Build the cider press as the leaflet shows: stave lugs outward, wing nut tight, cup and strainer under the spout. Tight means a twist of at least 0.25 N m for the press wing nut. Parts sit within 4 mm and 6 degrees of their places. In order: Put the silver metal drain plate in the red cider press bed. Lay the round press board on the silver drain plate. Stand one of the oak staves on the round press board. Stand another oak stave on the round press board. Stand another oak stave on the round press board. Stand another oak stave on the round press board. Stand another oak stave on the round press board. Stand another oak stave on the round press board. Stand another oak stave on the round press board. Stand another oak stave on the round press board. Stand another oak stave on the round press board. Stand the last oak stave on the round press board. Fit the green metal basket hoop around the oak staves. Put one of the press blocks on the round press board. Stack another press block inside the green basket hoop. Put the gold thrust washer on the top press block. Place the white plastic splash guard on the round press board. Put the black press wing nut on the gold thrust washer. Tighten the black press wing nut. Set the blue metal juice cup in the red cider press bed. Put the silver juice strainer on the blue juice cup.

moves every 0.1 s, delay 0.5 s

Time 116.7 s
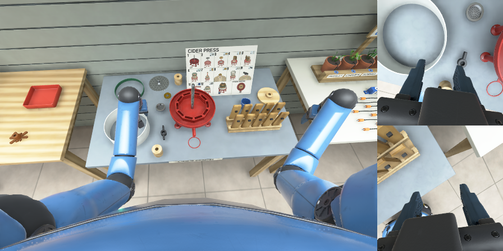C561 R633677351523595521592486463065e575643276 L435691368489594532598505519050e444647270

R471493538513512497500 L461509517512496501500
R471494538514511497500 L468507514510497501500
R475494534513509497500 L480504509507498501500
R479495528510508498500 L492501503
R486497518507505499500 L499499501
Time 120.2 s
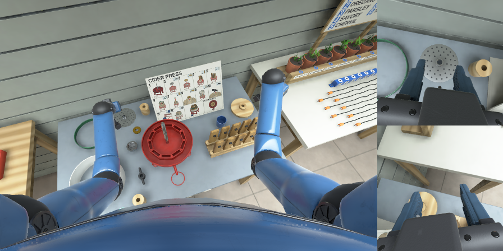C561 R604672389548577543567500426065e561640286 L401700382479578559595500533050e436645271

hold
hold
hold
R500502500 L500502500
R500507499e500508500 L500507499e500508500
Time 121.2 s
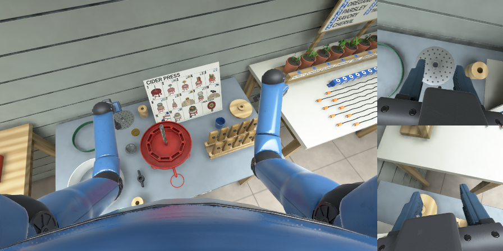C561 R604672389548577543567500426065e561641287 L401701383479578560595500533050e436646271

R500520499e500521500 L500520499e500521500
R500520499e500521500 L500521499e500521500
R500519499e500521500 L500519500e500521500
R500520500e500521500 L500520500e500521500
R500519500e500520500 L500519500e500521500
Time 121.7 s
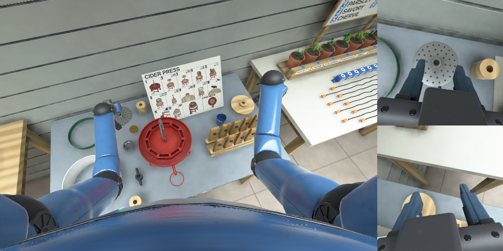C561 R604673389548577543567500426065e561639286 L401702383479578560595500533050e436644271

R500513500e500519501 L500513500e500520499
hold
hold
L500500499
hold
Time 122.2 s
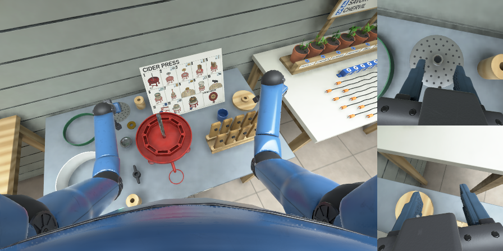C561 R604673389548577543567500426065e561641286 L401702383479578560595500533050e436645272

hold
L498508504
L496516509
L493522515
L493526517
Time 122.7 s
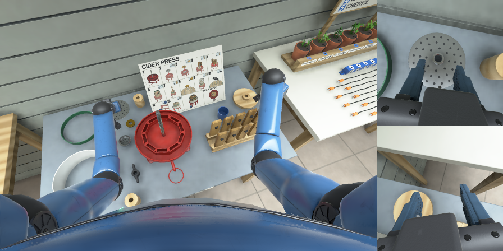C561 R604671389548577543567500426065e561640287 L401700383479578560595500533050e436646272

L494522516
L495516512
L497508507
hold
hold
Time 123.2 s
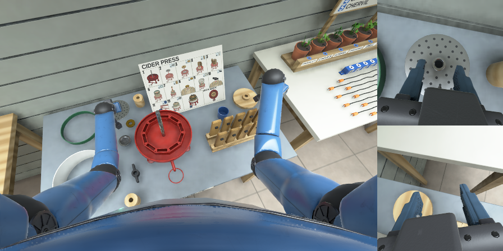C561 R604671389548577543567500426065e561641287 L399708388479578560595500533050e434643277

L501500499500500500460
R500500500 L500500500500500500460
L500500500500500500460
hold
L500500499500500500460
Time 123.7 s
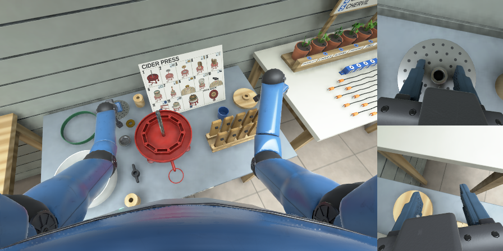C561 R604671389548577543567500426065e561641287 L397714392479578560595500533050e431638286

hold
hold
hold
hold
hold
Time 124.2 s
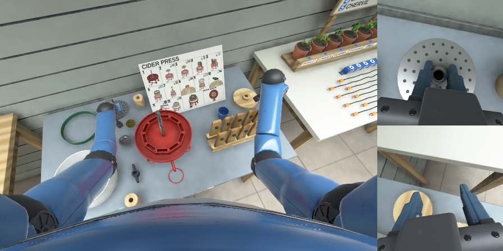C561 R604672389548577543567500426065e561640287 L397714392479578560595500533028e431638286

hold
L502487499
L505473497
L514464492500501500500
L524461486499503500500
L532462482499504500500
L536465482500505500500
L539468484499507500500
L540469487498510500500
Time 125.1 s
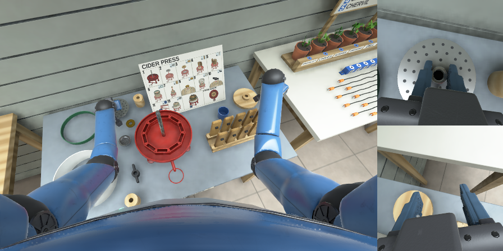C561 R604672389548577543567500426065e561640286 L400705390480578559595500532028e434642280

L542468489498511500500
L543469490499512499500
L544469491499513499500
L543470492499514500500
L538473494500513500500
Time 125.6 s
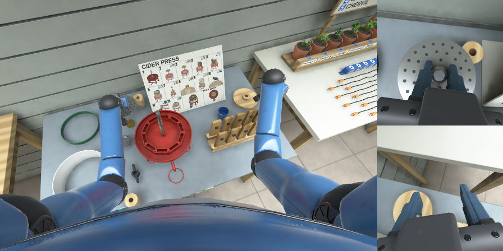C561 R604672389548577543567500426065e561640287 L420687381487580559598501521028e440647268

L530478496500510499500
L518487498500506499500
hold
hold
hold
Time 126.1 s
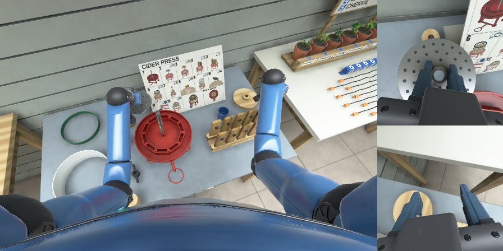C561 R604672389548577543567500426065e561640287 L442671376501581558600501497028e444648265

B500500501
B497497510
B491491526
B485486542
B482482554
B480480561
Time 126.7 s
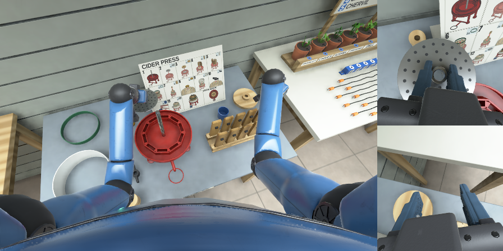C561 R604672389548577543567500426065e561640287 L446668375505581558600500492028e445648266

B480479562
B482481555
B486486543
B491492528
hold
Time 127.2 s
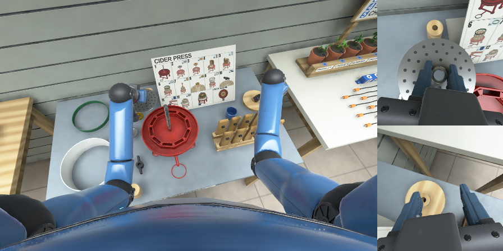C561 R604671389548577543567500426065e561640287 L446668376505581558600500492028e445648264

hold
hold
hold
hold
hold
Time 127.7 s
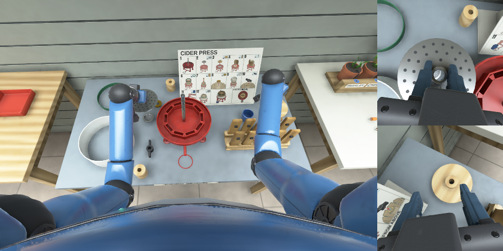C561 R604671389548577543567500426065e561641287 L446668376505581558600500492028e444648267

hold
hold
hold
L506486498
L513471496501501500500
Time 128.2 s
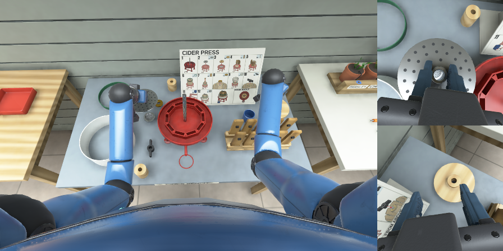C561 R604672389548577543567500426065e561640286 L446668375505581558600500492028e445648266

L520461494502503500500
L525457492502504499500
L529456492502505499500
L531458491501506500500
L535461489501507500500
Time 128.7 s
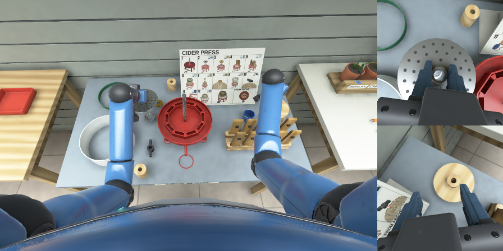C561 R604672389548577543567500426065e561640286 L448664375505581558600500492028e446647267

L539465488501508500500
L543471486501511500500
L546477484501513499500
L548486482501514499500
L548495482501515499500
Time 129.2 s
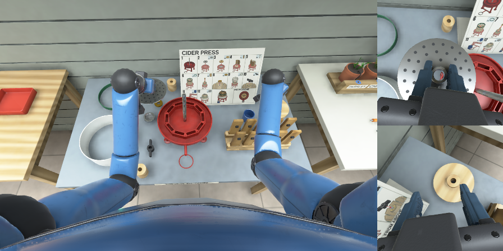C561 R604672389548577543567500426065e561640287 L463642371510579560599500483028e450645274

L536506486501512500500
L522514491500507500500
L510512496500504499500
hold
L499500499500500500500
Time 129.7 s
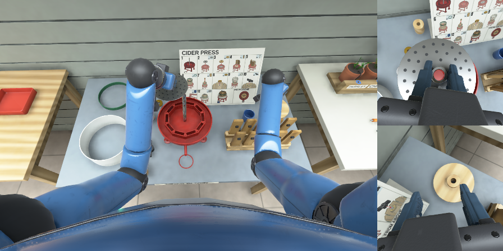C561 R604672389548577543567500426065e561640287 L487631362524578558592500462028e457643276

hold
L500500499
L501507500
L501516500
L500527499
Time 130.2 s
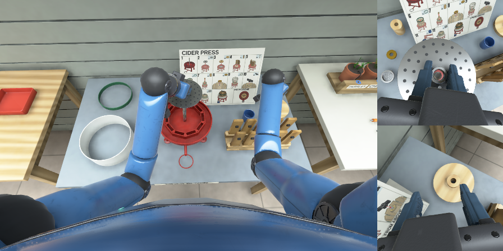C561 R604672389548577543567500426065e561640287 L496635359530578555588500453028e458645273

L500537499
L500544499
L500546499
L500546500
L500546499
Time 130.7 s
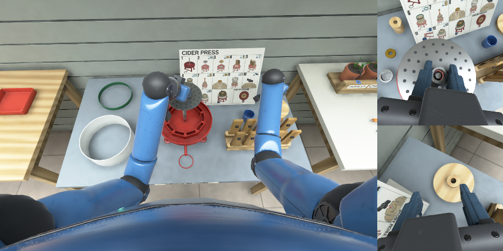C561 R604672389548577543567500426065e561640287 L496642359530578555588500453028e456646268

L500546499
L500545499
L500538500
L499530499
L500516499
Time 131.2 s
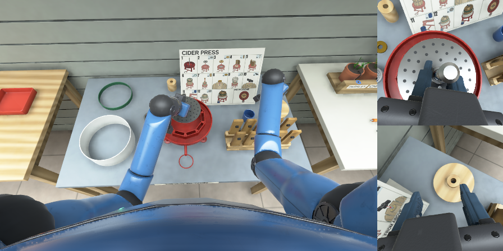C561 R604672389548577543567500426065e561640287 L496668359530578555588500453028e452650257

L500504499
hold
hold
hold
hold
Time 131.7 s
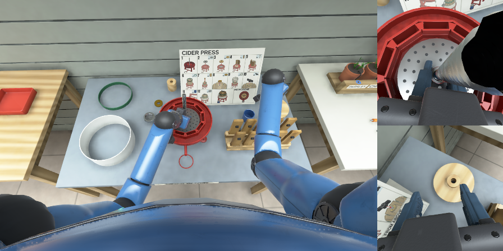C561 R604672389548577543567500426065e561640286 L496687359530578555588500453028e450651252

hold
L500498500
hold
hold
hold
L500499500500500500513
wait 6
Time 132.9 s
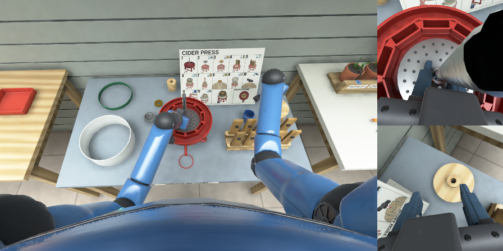C561 R604672389548577543567500426065e561640287 L496687359530578555588500453031e450651253

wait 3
L500500499
hold
hold
L500500500
hold
R501502500 L499498499
R506513498 L496490493
R511526497 L492481485
R516538495 L486473478500499500500
R519544494 L480469476498497499500
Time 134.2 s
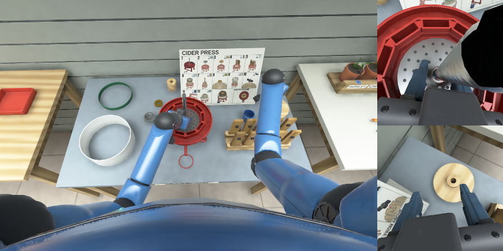C561 R604672389548577543567500426065e561640287 L496687359530578555588500453041e450651253

R517541494 L470477478495493496500
R514533496 L462487482493489494489
R507518498 L460495486491487494500
R502505499 L460499488491486494500
L459501488491486493500
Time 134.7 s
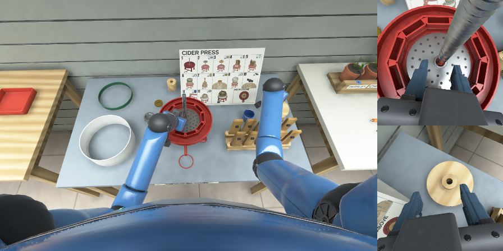C561 R611687388548577543567500426065e563641285 L490676351529578555589499455041e447651246

L460500488492486494500
R500499500 L460500489492486495500
L460500489491485495500
L460501489491485495500
L460501489492485495500
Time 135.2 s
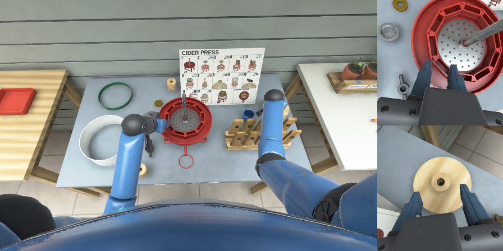C561 R615696386548577543567500426065e565641285 L469672342527583549596482478030e445652239

L460500489492485495500
L461499489492485495500
L466500490493487496500
L473500493495490498500
L484500496497494499500
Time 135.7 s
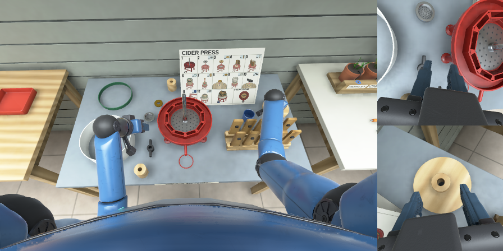C561 R615696386548577543567500426065e565641285 L447672336523587543595471508030e445652238

hold
hold
hold
hold
R504506503
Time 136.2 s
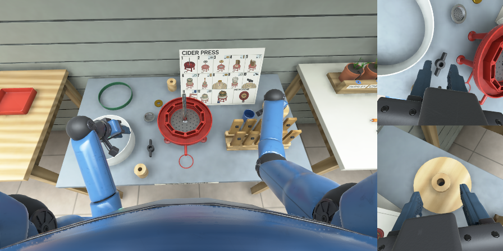C561 R615696386548577543567500426065e565641285 L431672331521590538589467531030e445652241

R509514507
R513522511
R515526514
R514522512
R510516509
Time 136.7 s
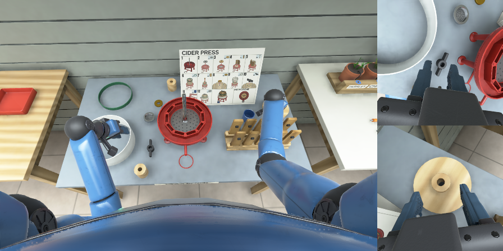C561 R615697387548576543567500426065e565640286 L431672331520590538589467531030e445652241

R505509504
hold
hold
R500499500500500500460
R500500500500500500460
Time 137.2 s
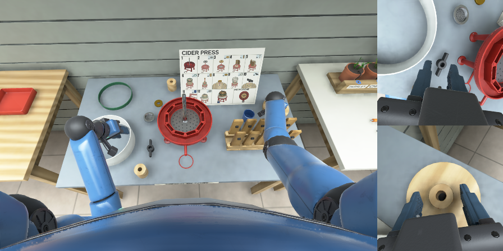C561 R622708393548577543567500426065e570633296 L431672331520590538589467531030e445652240

R500500500500500500460
R500499500500500500460
R500499500500500500460
R500499500500500500490
R500499500500500500490
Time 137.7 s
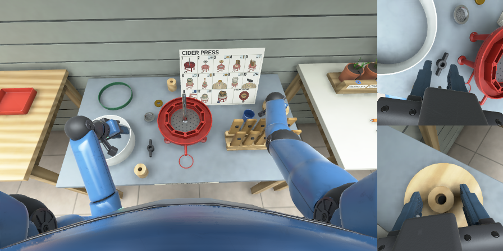C561 R623710394548576543567500426064e572630300 L431672331520590538589467531030e445652241

R500499500500500500490
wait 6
R500498500
hold
hold
hold
R500490499
R499482499
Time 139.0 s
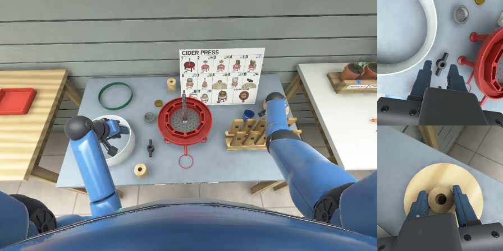C561 R623710394548577543567500426043e572630300 L431672331520590538589467531030e445652241

R499479499
R500480500
R500487500
hold
hold
hold
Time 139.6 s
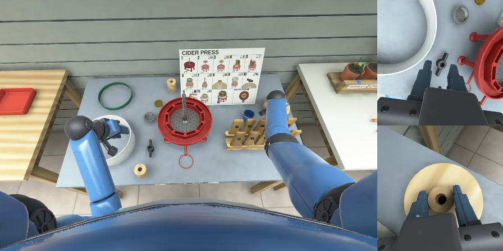C561 R623705393548577543567500426043e570633296 L431672331520590538589467531030e445652241

hold
R500497500 L500498500
R500493500e500494500 L500494500e500494500
R500487499e500487500 L500488500e500487500
R500481499e500481500 L499482499e500481500
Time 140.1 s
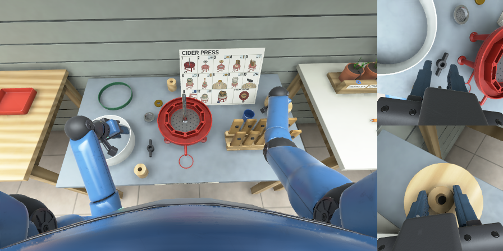C561 R623701393548577543567500426043e570634295 L431672331520590538589467531030e445652240

R500476499e500480499 L500477499e500479501
R500472499e499481498 L500472499e499479503
R499475499e499481498 L500475499e499480502
R499479500e500480500 L500479500e500480500
R500479500e500479500 L500480500e500480500
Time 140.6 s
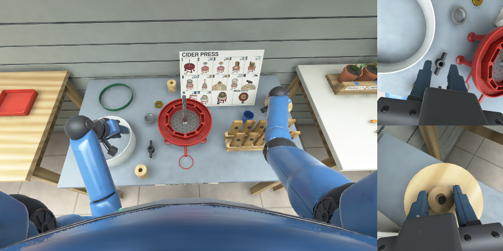C561 R623700393548577543567500426043e570634295 L431672331520590538589467531030e445652241

R500478500e500479500 L500480500e500479500
R500478500e500479500 L499479499e500479500
R500479500e500479500 L499479499e500480500
R500479500e500480500 L500480499e500480500
R500480499e500480500 L500481500e500480500
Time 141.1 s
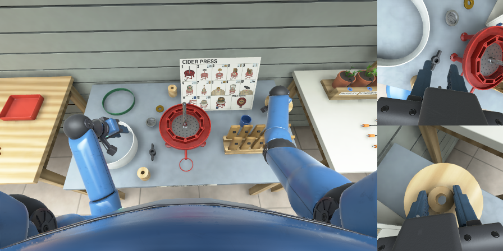C561 R623699393548577543567500426043e570634295 L431670331520590538589467531030e445652241

R500479499e500480500 L500481500e500480500
R500479499e500480500 L500479500e500480500
R499479500e500480500 L500479499e500480500
R499481500e500480500 L500481499e500480499
R500484500e501479502 L500486499e501480497
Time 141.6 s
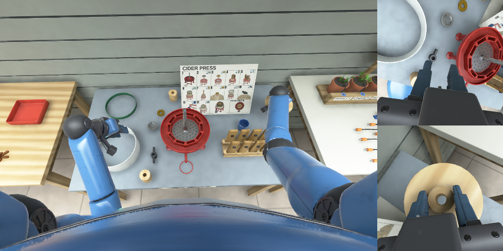C561 R623699393548577543567500426043e570634295 L431671331520590538589467531030e445652241

R500491499e501485502 L500492500e501486498
hold
hold
hold
hold
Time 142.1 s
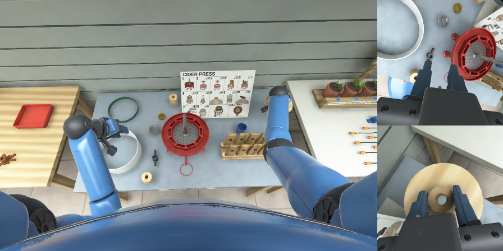C561 R623700394548577543567500426043e570634295 L431672331520590538589467531030e445652241

hold
R486493496499497501500
R471488492498493501500
R458485489498490501500
R451483487497489502500
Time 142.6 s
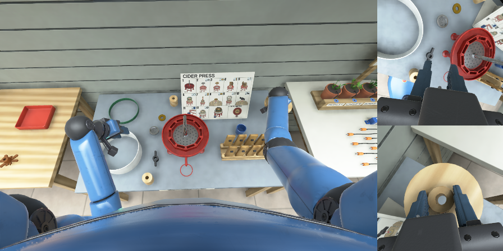C561 R623701393548577543567500426043e570634295 L431672331520590538589467531030e445652240

R447481487497488502500
R447481487497487501500
R448482487498487501500
R448483487498487502500
R448482486498487502500
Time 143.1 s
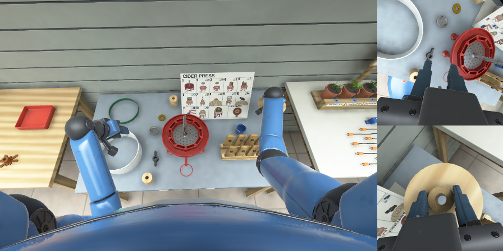C561 R606695389540580546576499435043e563641285 L431672332520590538589467531030e445652241

R447482486499487501500
R446483487499486501500
R446483487499486501500
R447483486500486501500
R447484486501486501500
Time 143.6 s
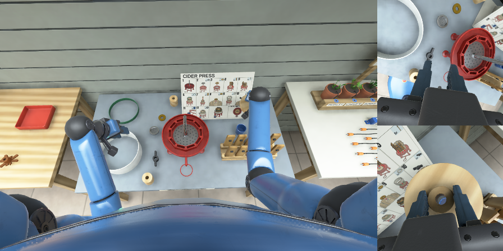C561 R578686381526582550590499455043e555647273 L431672331520590538589467531030e445652241

R446485486501486501500
R446485486501486501500
R446486485502486501500
R445486485502486501500
R445487485503486501500
